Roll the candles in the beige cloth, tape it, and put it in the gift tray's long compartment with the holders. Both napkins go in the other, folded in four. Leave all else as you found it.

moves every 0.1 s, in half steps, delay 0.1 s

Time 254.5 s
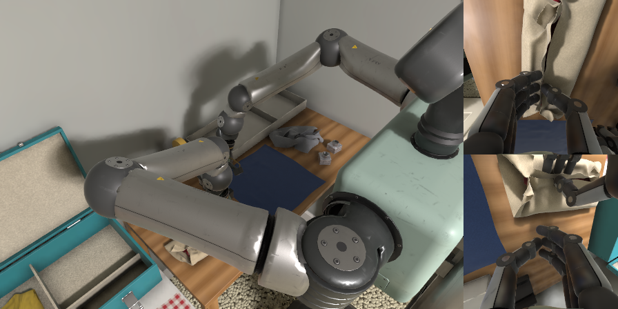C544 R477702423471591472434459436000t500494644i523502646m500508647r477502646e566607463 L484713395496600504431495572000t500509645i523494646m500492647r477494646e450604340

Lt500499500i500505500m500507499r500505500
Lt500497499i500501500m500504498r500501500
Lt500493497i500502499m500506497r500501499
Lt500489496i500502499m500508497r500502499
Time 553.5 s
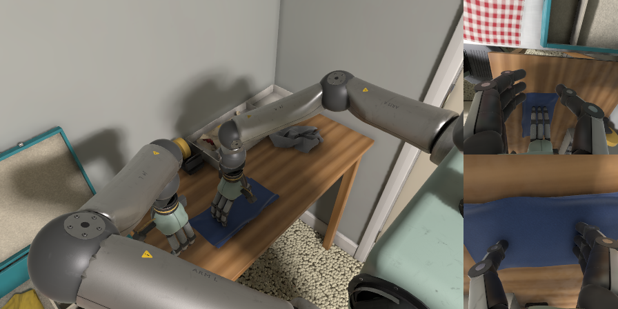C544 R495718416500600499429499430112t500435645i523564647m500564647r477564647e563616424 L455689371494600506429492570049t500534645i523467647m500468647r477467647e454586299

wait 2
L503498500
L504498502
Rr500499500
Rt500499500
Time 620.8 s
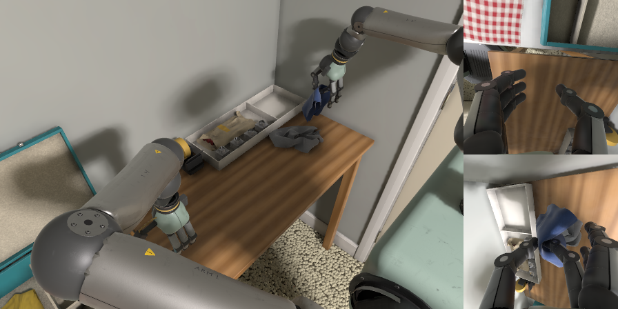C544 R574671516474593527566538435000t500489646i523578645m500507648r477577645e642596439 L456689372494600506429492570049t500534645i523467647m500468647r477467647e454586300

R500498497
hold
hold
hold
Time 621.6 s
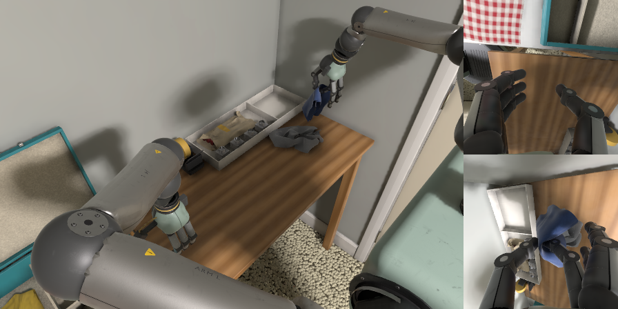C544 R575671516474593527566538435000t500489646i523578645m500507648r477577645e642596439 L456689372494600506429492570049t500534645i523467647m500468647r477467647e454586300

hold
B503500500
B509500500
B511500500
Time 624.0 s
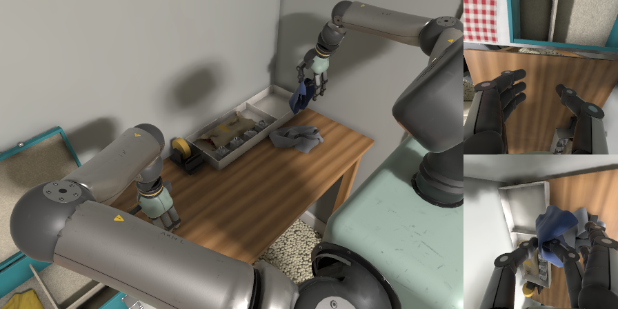C544 R563671528474593527566537435000t500489646i523578645m500507648r477577645e630596451 L444689384494600506429492570049t500534645i523467647m500468647r477467647e443586311

B511500500
B511500500
B510500500
B510500501
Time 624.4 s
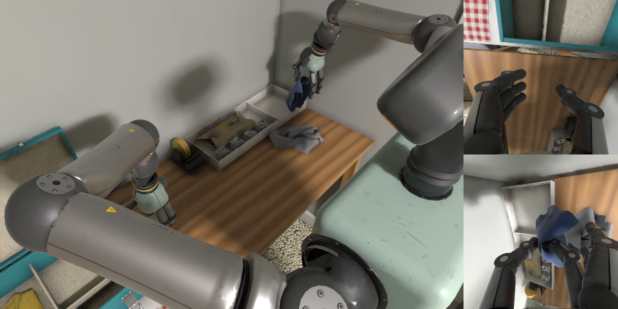C544 R560671531474593527566537435000t500489646i523578645m500507648r477577645e627596454 L441689387494600506429492570049t500534645i523467647m500468647r477467647e439586314

B509500501
B509500500
B508500500
B508500500
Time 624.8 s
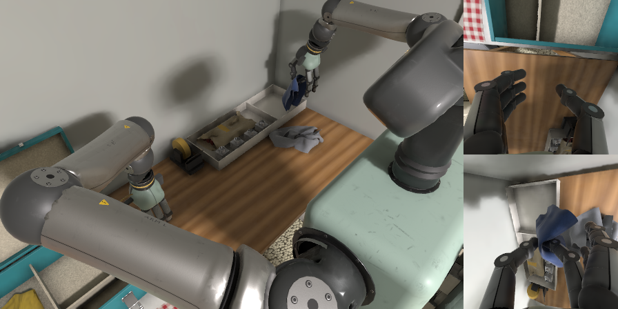C544 R557671534474593527566537435000t500489646i523578645m500507648r477577645e624596457 L438689390494600506429492570049t500534645i523467647m500468647r477467647e437586317

B507500500
B507500500
B506500500
B505500500
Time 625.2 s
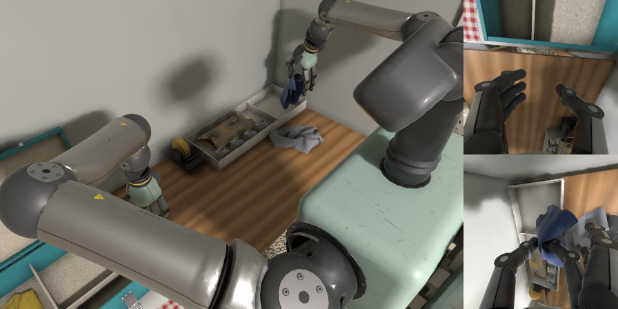C544 R554671536474593527566537435000t500489646i523578645m500507648r477577645e621596460 L436689392494600506429492570049t500534645i523467647m500468647r477467647e434586319

B504500500
hold
B502500500
hold
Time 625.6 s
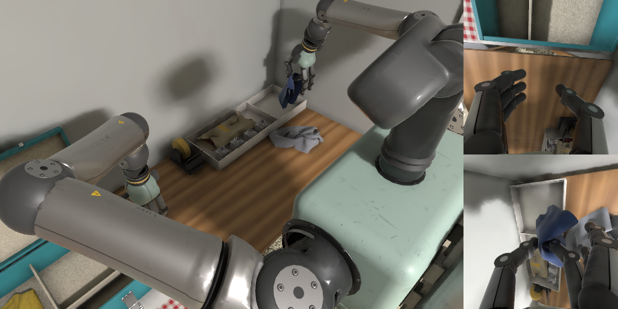C544 R553671538474593527566537435000t500489646i523578645m500507648r477577645e620596461 L435689393494600506429492570049t500534645i523467647m500468647r477467647e433586321

hold
hold
hold
hold
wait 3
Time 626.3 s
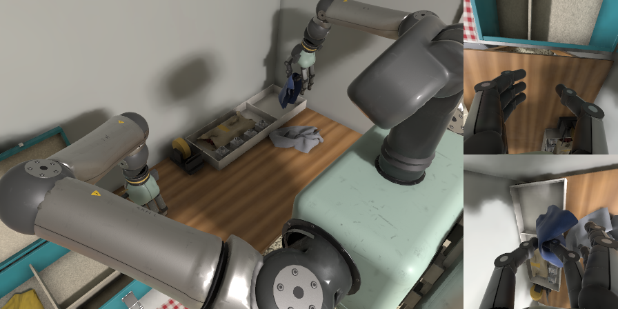C544 R553671538474593527566537435000t500489646i523578645m500507648r477577645e620596461 L435689393494600506429492570049t500534645i523467647m500468647r477467647e433586321

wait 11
R499498501499500499500
R497500506497500497500
R494502511495500494500
R491504514493500493500
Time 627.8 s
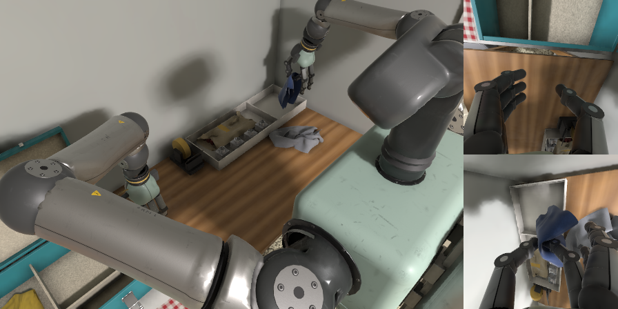C544 R553672539475593526567536435000t500489646i523578645m500507648r477577645e617596462 L435689393494600506429492570049t500534645i523467647m500468647r477467647e433586321

R489504518493500493500
R491502519493502493500
R491500517493502493500
R492502512495500494500
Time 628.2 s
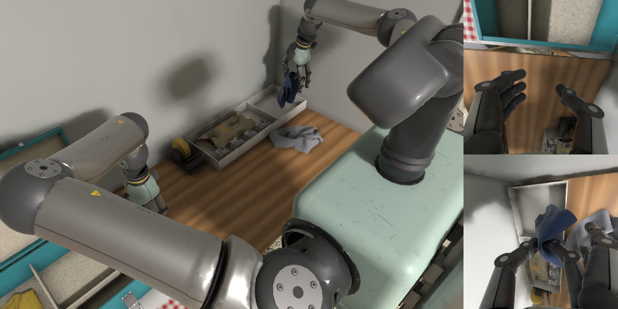C544 R551673543480596520568529432000t500489646i523578645m500507649r477577645e604595464 L435689393494600506429492570049t500534645i523467647m500468647r477467647e433586321

R494498505499500496500
R500498500
R501496499
R502498496500500500500
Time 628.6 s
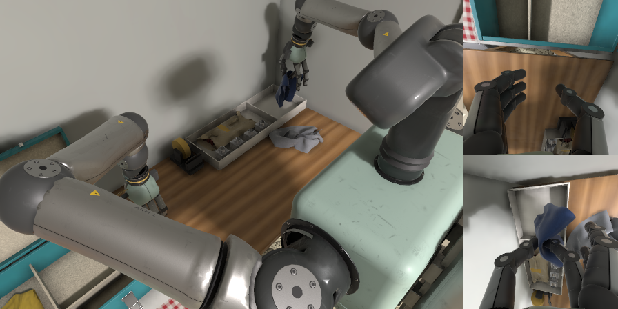C544 R550674545483597518569524432000t500489646i523578645m500507649r477577645e594596464 L435689393494600506429492570049t500534645i523467647m500468647r477467647e433586321

hold
R499498496
hold
hold
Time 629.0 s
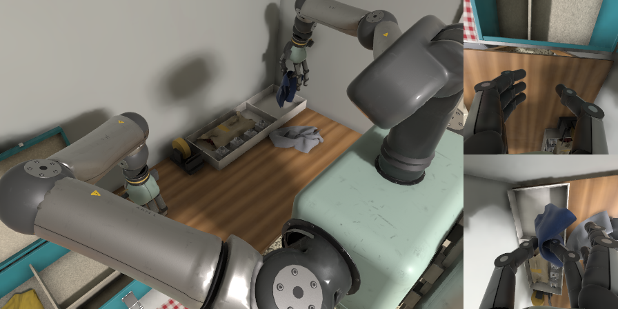C544 R550674545483597518569524432000t500489646i523578645m500507649r477577645e593596464 L435689393494600506429492570049t500534645i523467647m500468647r477467647e433586321

hold
hold
hold
R502496493
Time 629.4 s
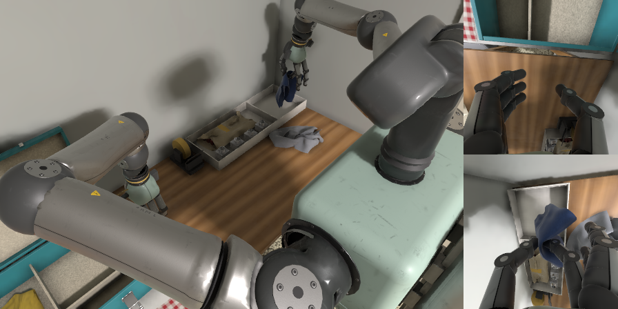C544 R550674545483597518569524432000t500489646i523578645m500507649r477577645e593596464 L435689393494600506429492570049t500534645i523467647m500468647r477467647e433586321

R501496489 B502498500
R499498484 B503496500
R499500484 B505495500
R501500480 B506493500
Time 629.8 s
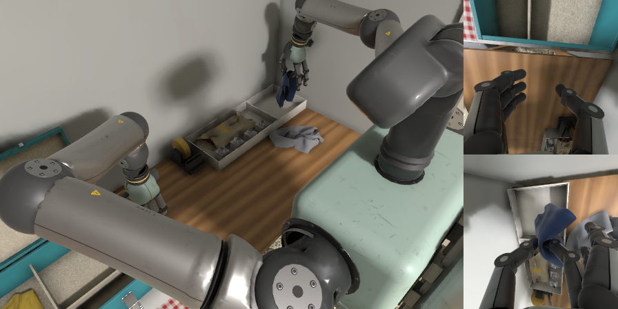C544 R549673545483597518569525432000t500489646i523578645m500507649r477577645e596596465 L435689394494600506429492570049t500534645i523467647m500468647r477467647e433586322

R498496474 B507492500
R499498472 B508491500
R499498469 B509490500
R497496467 B510488500
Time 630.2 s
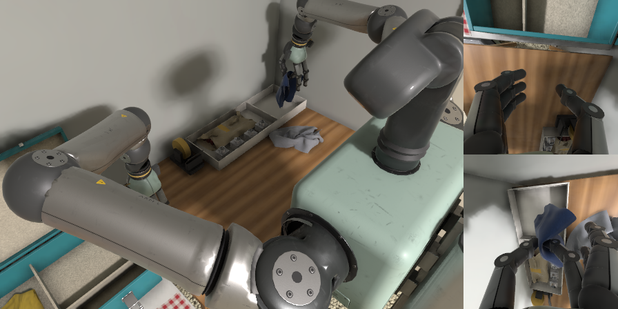C544 R550674545483597518569524432000t500489646i523578645m500507649r477577645e602595469 L435689399494600506429492570049t500534645i523467647m500468647r477467647e433586326

R497498467 B510488500
R499498466 B511488500
R499498466497500500500 B510489500
R497496467 B510489500
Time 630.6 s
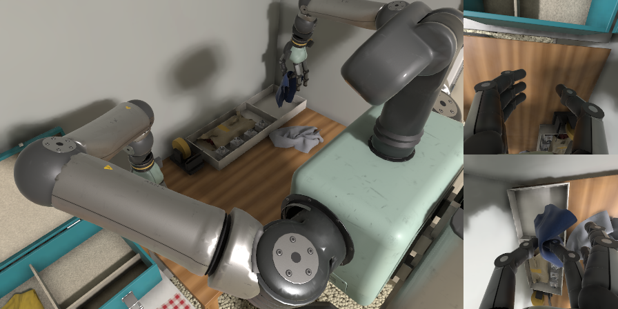C544 R550674545483597518569525432000t500489646i523578645m500507649r477577645e610594475 L436689406494600506429492570049t500534645i523467647m500468647r477467647e434586333

R497496467 B509490500
R497496470 B508491500
R498498474 B507492500
R500496479 B507493500
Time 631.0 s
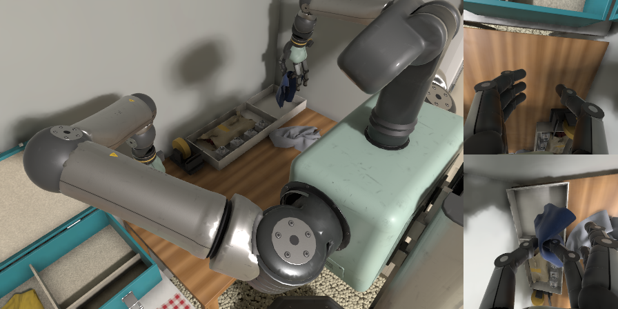C544 R550674545483597517569524431000t500489646i523578645m500507649r477577645e614594481 L436689411494600506429492570049t500534645i523467647m500468647r477467647e434586339

R499498484 B505495500
R499498487 B503496500
hold
hold
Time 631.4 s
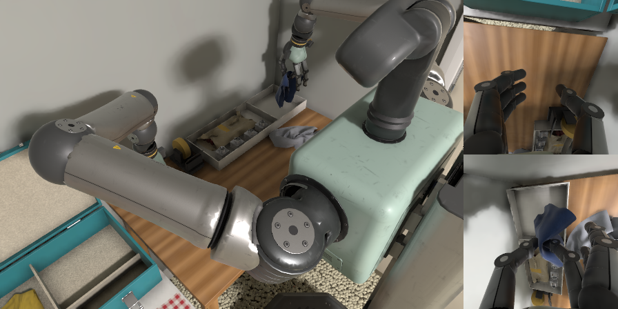C544 R550674545483597517569524431000t500489646i523578645m500507649r477577645e617595483 L436689415494600506429492570049t500534645i523467647m500468647r477467647e435586342

hold
R499498496
hold
R500498497
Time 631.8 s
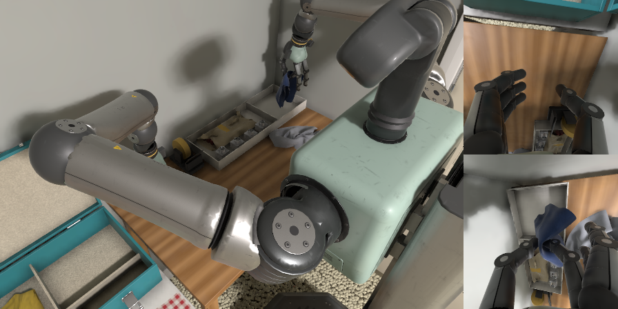C544 R550674545483597517569524431000t500489646i523578645m500507649r477577645e617595484 L436689415494600506429492570049t500534645i523467647m500468647r477467647e435586342

hold
hold
hold
hold
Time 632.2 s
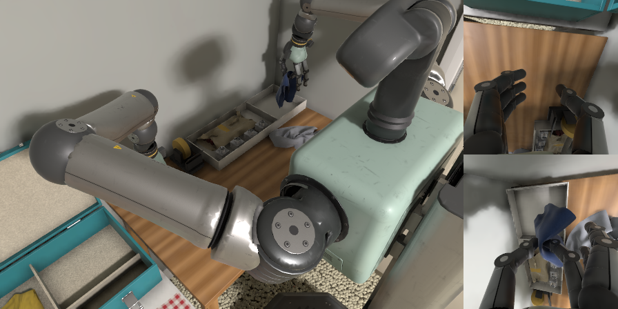C544 R550674545483597517569524431000t500489646i523578645m500507649r477577645e617595484 L436689415494600506429492570049t500534645i523467647m500468647r477467647e435586342

hold
hold
hold
hold
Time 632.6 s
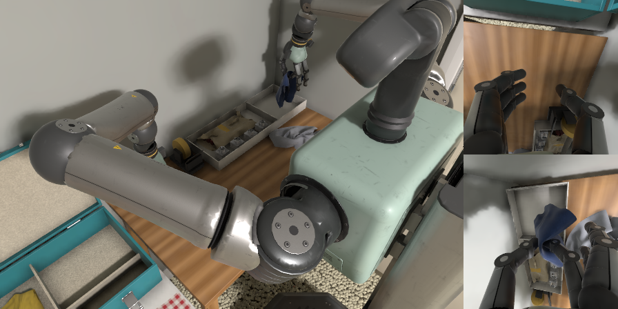C544 R550674545483597517569524431000t500489646i523578645m500507649r477577645e617595484 L436689415494600506429492570049t500534645i523467647m500468647r477467647e435586342

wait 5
R502502496
R504506496
R506512495
R506518495
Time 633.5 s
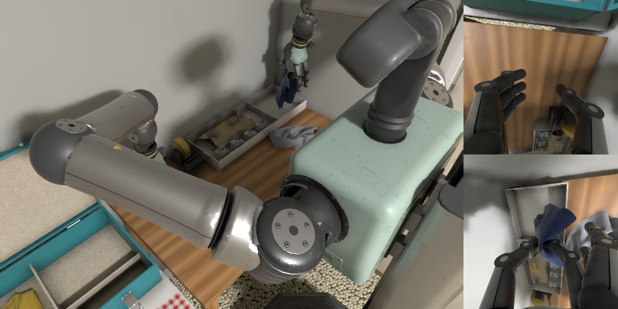C544 R550675545483597517569524431000t500489646i523578645m500507649r477577645e617595484 L436689415494600506429492570049t500534645i523467647m500468647r477467647e435586342

R507522496
R509522495
R507524493
R504522496503500500500
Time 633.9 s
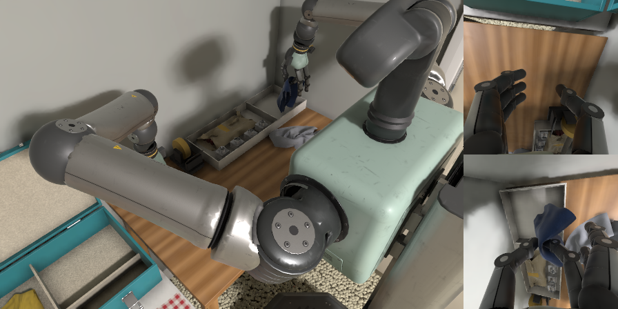C544 R552680545483597517569524431000t500489646i523578645m500507649r477577645e619597484 L436689415494600506429492570049t500534645i523467647m500468647r477467647e435586342

R500520497
R499520499
R497520500
R496518501
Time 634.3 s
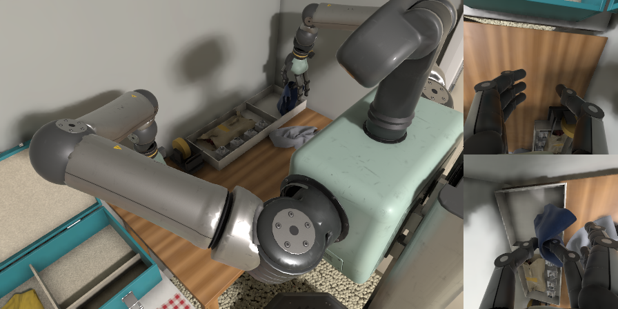C544 R552686545483597518569524432000t500489646i523578645m500507649r477577645e619600484 L436689415494600506429492570049t500534645i523467647m500468647r477467647e435586342

R496516501
R496514504
R493512507
R490510507
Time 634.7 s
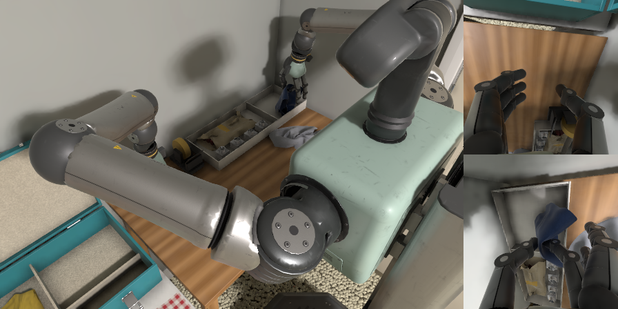C544 R551689546483597518569524432000t500489646i523578645m500507649r477577645e617601485 L436689415494600506429492570049t500534645i523467647m500468647r477467647e435586342

R487508509
R484508512
R482508513
R481506515
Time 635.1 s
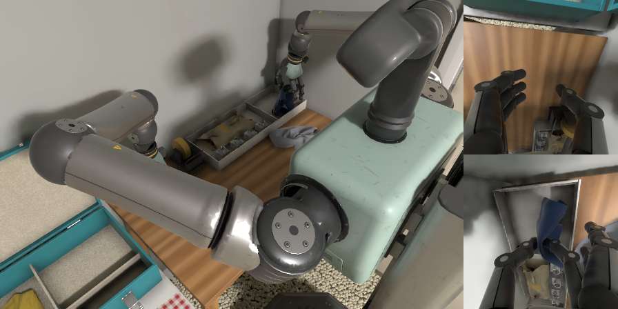C544 R547692549483597518569524432000t500489646i523578645m500507649r477577645e612602486 L436689415494600506429492570049t500534645i523467647m500468647r477467647e435586342

R482506516
R484508515
R485510513
R487512512
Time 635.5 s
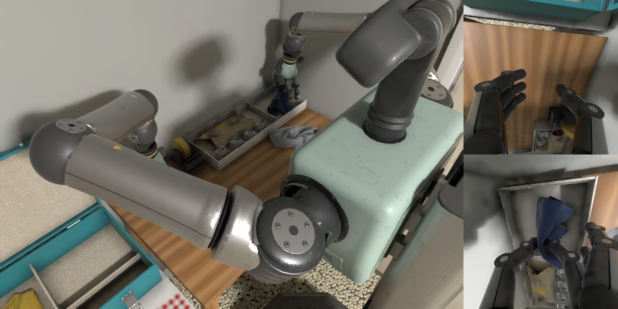C544 R544695553483597518569524431000t500489646i523578645m500507649r477577645e605604487 L436689415494600506429492570049t500534645i523467647m500468647r477467647e435586342

R485514511
R485516511
R485516511
R485516511
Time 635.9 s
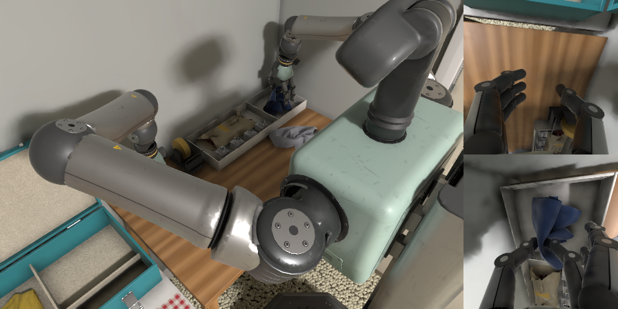C544 R541698556483597517569524432000t500489646i523578645m500507649r477577645e599606487 L436689415494600506429492570049t500534645i523467647m500468647r477467647e435586342

R490516509
R491514508
R491514508
R490514507
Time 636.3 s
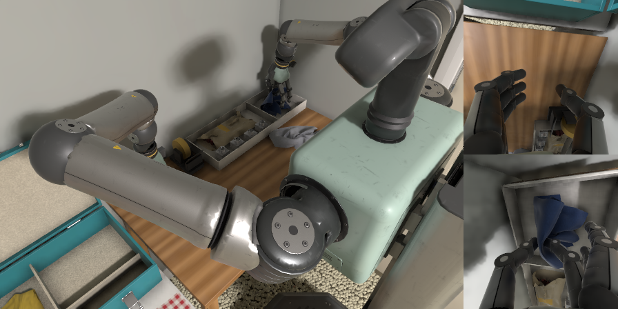C544 R538703559483597517569524431000t500489646i523578645m500507649r477577645e593609487 L436689415494600506429492570049t500534645i523467647m500468647r477467647e435586342

R491514505
R493514507
R496512504
R496510501
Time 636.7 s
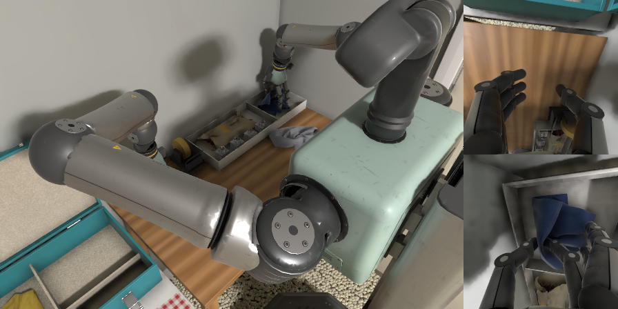C544 R536707561483597517569524432000t500489646i523578645m500507649r477577645e587613487 L436689415494600506429492570049t500534645i523467647m500468647r477467647e435586342

hold
R500500497
hold
hold
hold
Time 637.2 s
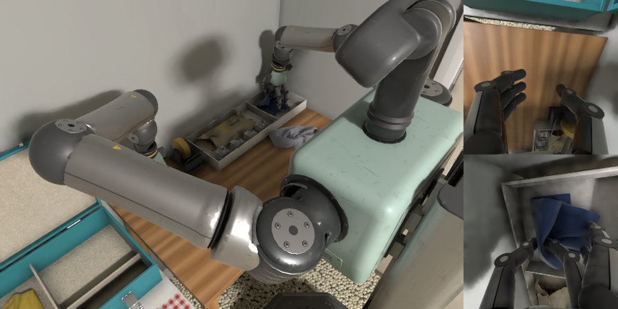C544 R535708561483597518569524432000t500489646i523578645m500507649r477577645e585614486 L436689415494600506429492570049t500534645i523467647m500468647r477467647e435586342

hold
R500494497501500501500
R500488497503500503500
R499482499504500504500
R499476499505500506500
R497472500508500506500
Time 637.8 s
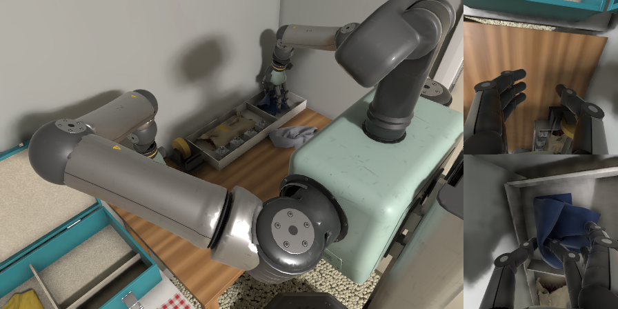C544 R535706562481596519568527432000t500489646i523578645m500507649r477577645e588613487 L436689415494600506429492570049t500534645i523467647m500468647r477467647e435586342

R497468500510500508500
R497468500508500509500
R497468503508500509500
R496470501508500509500
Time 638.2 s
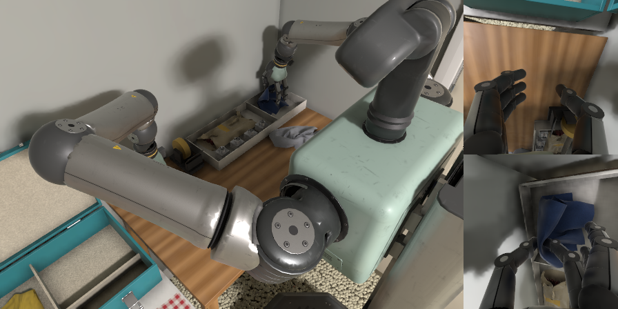C544 R534700562476594525566535434000t500489646i523578645m500507649r477577645e596610487 L436689415494600506429492570049t500534645i523467647m500468647r477467647e435586342

R496470501507500507500
R497470500508500506500
R496468501510500508500
R496466501509500510500
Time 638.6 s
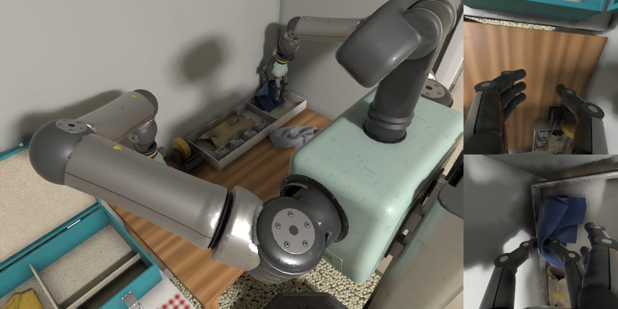C544 R533694564471591530564542436000t500489646i523578645m500507649r477577645e603607487 L436689415494600506429492570049t500534645i523467647m500468647r477467647e435586342

R496466501509500510500
R496466501511500509500e521488497
R494468503510500508500
R496472501507500507500
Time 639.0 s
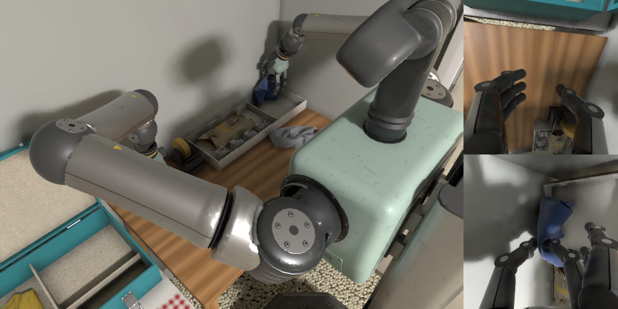C544 R532687565465586537561551439000t500489646i523578645m500507649r477577645e610605486 L436689415494600506429492570049t500534645i523467647m500468647r477467647e435586342

R497476500507500507500
R497482500505500506500
R499488499
R499492499501498501500
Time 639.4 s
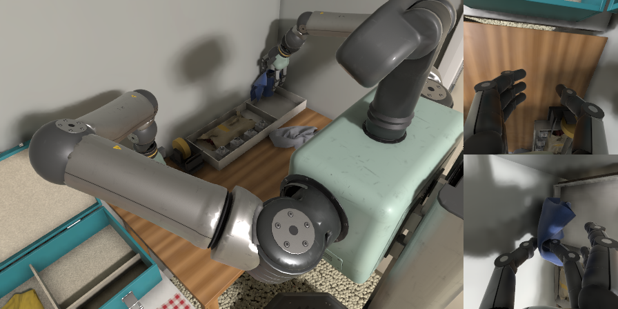C544 R531682566461582541558557442000t500489646i523578645m500507648r477577645e614605486 L436689415494600506429492570049t500534645i523467647m500468647r477467647e435586342

hold
hold
hold
hold
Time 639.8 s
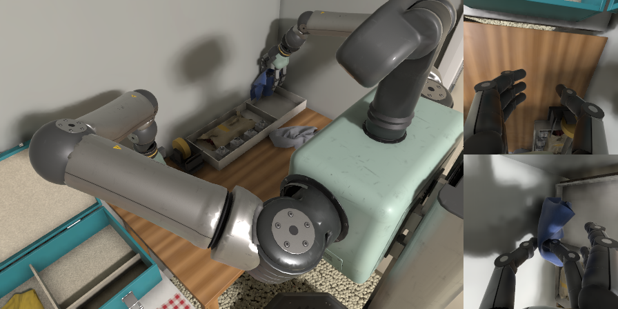C544 R531681566460582541558557443000t500489646i523578645m500507648r477577645e614605486 L436689415494600506429492570049t500534645i523467647m500468647r477467647e435586342

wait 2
R502500496
R505504493499502499500
R506508492497502497500
R505510490496500496500
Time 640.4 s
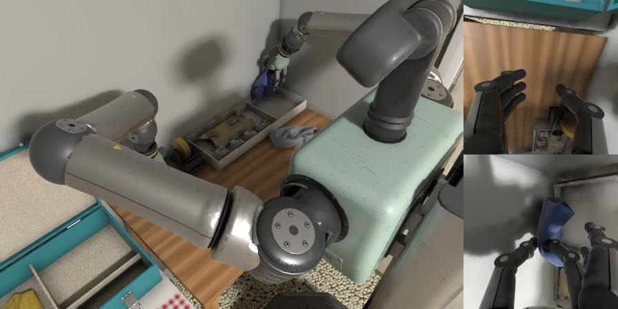C544 R531682565460582541558557442000t500489646i523578645m500507648r477577645e614605486 L436689415494600506429492570049t500534645i523467647m500468647r477467647e435586342

R506512489496500496500
R506512489496500496500
R506512492
R505512493497498497500
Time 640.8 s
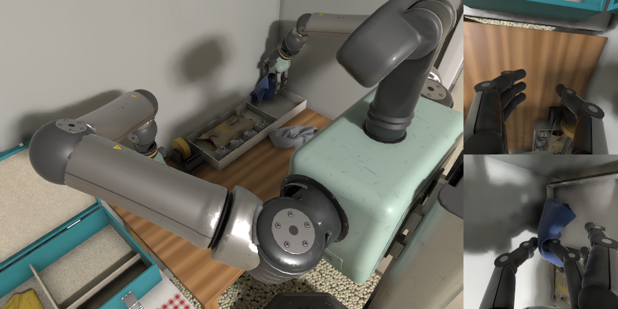C544 R533686564463585538560553440000t500489646i523578645m500507648r477577645e613605486 L436689415494600506429492570049t500534645i523467647m500468647r477467647e435586342

R506512492496500496500
R505514490496500496500
R505514490496500496500
R508512490495500494500
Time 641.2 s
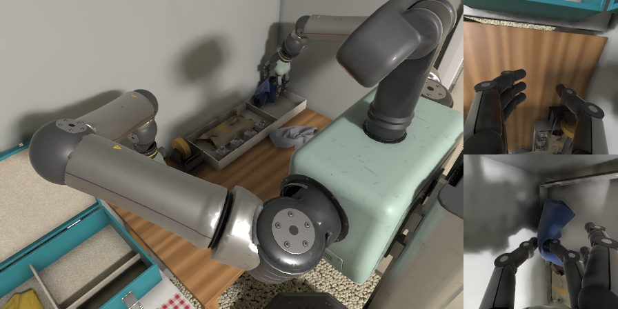C544 R534690563466587535562549439000t500489646i523578645m500507649r477577645e612606486 L436689415494600506429492570049t500534645i523467647m500468647r477467647e435586342

R509508489495500494500
R509508486495500494500
R512506484495500494500
R512506484493500493500
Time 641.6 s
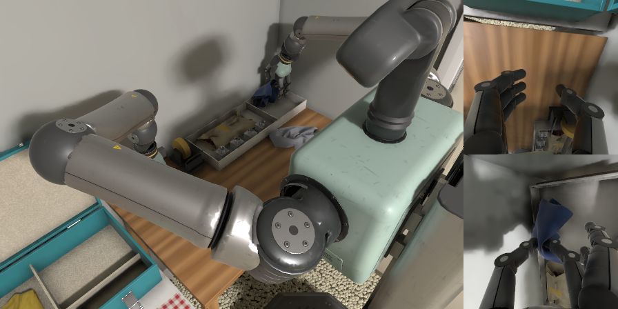C544 R536692561469590532564544437000t500489646i523578645m500507649r477577645e610606486 L436689415494600506429492570049t500534645i523467647m500468647r477467647e435586342

R515506484493500493500
R514504482493500493500
R515504481492500494500
R515506481492500494500
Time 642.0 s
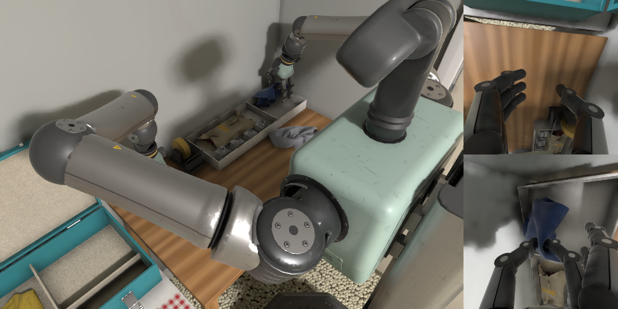C544 R539694557474593527566537435000t500489646i523578645m500507649r477577645e609606486 L436689415494600506429492570049t500534645i523467647m500468647r477467647e435586342

R516508482495500494500
R514506482495500494500
R514508482495500494500
R514508482495500494500
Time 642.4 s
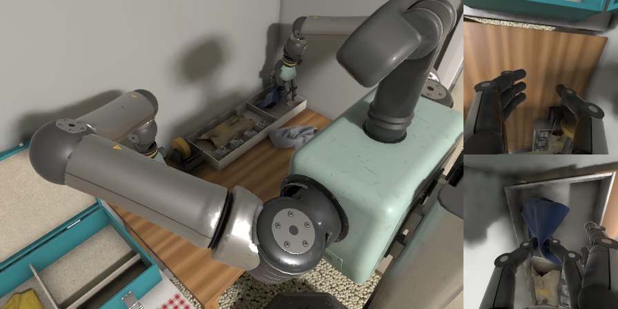C544 R542696554478595523567532433000t500489646i523578645m500507649r477577645e609606486 L436689415494600506429492570049t500534645i523467647m500468647r477467647e435586342

R516510482495500494500
R515510481496500496500
R515510481496500496500
R514508482496500496500
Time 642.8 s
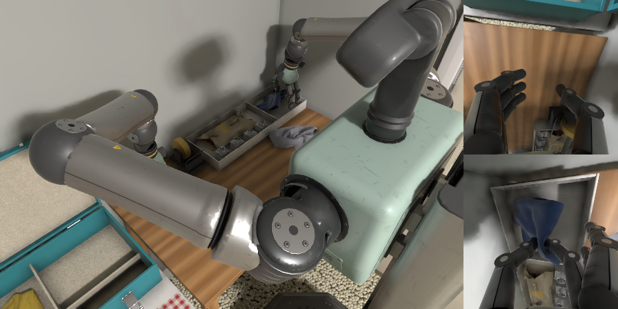C544 R545699551482596519568527432000t500489646i523578645m500507649r477577645e609606486 L436689415494600506429492570049t500534645i523467647m500468647r477467647e435586342

R511506485496500496500
R508504490
R505502493499500499500
hold
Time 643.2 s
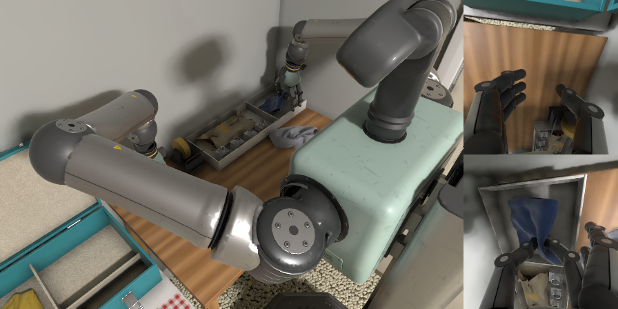C544 R548701548484597517569523431000t500489646i523578645m500507649r477577645e610606486 L436689415494600506429492570049t500534645i523467647m500468647r477467647e435586342

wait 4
R497496497
hold
R500496497
hold
